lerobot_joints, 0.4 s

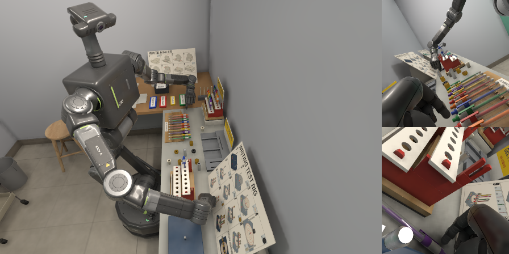R joints 55 36 -73 46 113 -64 -108, 519 -269 16, 15 0 -99, -13 99 -2, 13, tips 14 27 125, 15 66 126, 7 44 75, -10 40 66, -21 39 60. L joints -13 46 17 69 115 -101 -100, 241 417 71, -2 -55 -84, -28 81 -52, 9, tips 15 -30 124, 15 -64 126, 6 -44 74, -10 -40 66, -21 -39 60. Torso joints 385. Base. Camera 599 -689 928, -21 71 -67, 97 25 -4
{"right_j1.pos": 55.3, "right_j2.pos": 35.9, "right_j3.pos": -73.3, "right_j4.pos": 46.3, "right_j5.pos": 113.1, "right_j6.pos": -64.0, "right_j7.pos": -107.8, "right_grip.pos": 14, "right_thumb_x.pos": 14.5, "right_thumb_y.pos": 26.7, "right_thumb_z.pos": 124.6, "right_index_x.pos": 14.8, "right_index_y.pos": 65.9, "right_index_z.pos": 125.8, "right_middle_x.pos": 6.5, "right_middle_y.pos": 43.7, "right_middle_z.pos": 74.7, "right_ring_x.pos": -9.7, "right_ring_y.pos": 40.4, "right_ring_z.pos": 65.7, "right_little_x.pos": -21.5, "right_little_y.pos": 39.2, "right_little_z.pos": 59.6, "left_j1.pos": -12.8, "left_j2.pos": 46.2, "left_j3.pos": 17.0, "left_j4.pos": 69.1, "left_j5.pos": 114.7, "left_j6.pos": -101.1, "left_j7.pos": -99.8, "left_grip.pos": 9, "left_thumb_x.pos": 14.7, "left_thumb_y.pos": -30.0, "left_thumb_z.pos": 124.1, "left_index_x.pos": 15.1, "left_index_y.pos": -63.7, "left_index_z.pos": 125.7, "left_middle_x.pos": 6.3, "left_middle_y.pos": -43.7, "left_middle_z.pos": 74.2, "left_ring_x.pos": -9.5, "left_ring_y.pos": -40.4, "left_ring_z.pos": 66.2, "left_little_x.pos": -21.4, "left_little_y.pos": -38.8, "left_little_z.pos": 59.9, "t1.pos": 384.5, "forward.pos": 0.0, "left.pos": 0.0, "turn_left.pos": 0.0}

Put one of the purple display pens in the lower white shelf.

{"right_j1.pos": 55.3, "right_j2.pos": 35.8, "right_j3.pos": -73.3, "right_j4.pos": 46.0, "right_j5.pos": 113.0, "right_j6.pos": -64.1, "right_j7.pos": -107.9, "right_grip.pos": 1, "right_thumb_x.pos": 14.7, "right_thumb_y.pos": 33.9, "right_thumb_z.pos": 124.6, "right_index_x.pos": 16.3, "right_index_y.pos": 54.9, "right_index_z.pos": 126.0, "right_middle_x.pos": 6.5, "right_middle_y.pos": 43.6, "right_middle_z.pos": 74.7, "right_ring_x.pos": -9.7, "right_ring_y.pos": 40.4, "right_ring_z.pos": 65.8, "right_little_x.pos": -21.3, "right_little_y.pos": 39.2, "right_little_z.pos": 59.7, "left_j1.pos": -12.8, "left_j2.pos": 46.2, "left_j3.pos": 17.0, "left_j4.pos": 69.2, "left_j5.pos": 114.6, "left_j6.pos": -101.1, "left_j7.pos": -99.8, "left_grip.pos": 9, "left_thumb_x.pos": 14.7, "left_thumb_y.pos": -30.3, "left_thumb_z.pos": 124.2, "left_index_x.pos": 14.5, "left_index_y.pos": -63.8, "left_index_z.pos": 125.7, "left_middle_x.pos": 6.5, "left_middle_y.pos": -43.6, "left_middle_z.pos": 74.1, "left_ring_x.pos": -9.5, "left_ring_y.pos": -40.4, "left_ring_z.pos": 66.2, "left_little_x.pos": -21.2, "left_little_y.pos": -38.8, "left_little_z.pos": 60.0, "t1.pos": 384.5, "forward.pos": -0.2, "left.pos": -0.1, "turn_left.pos": 0.0}
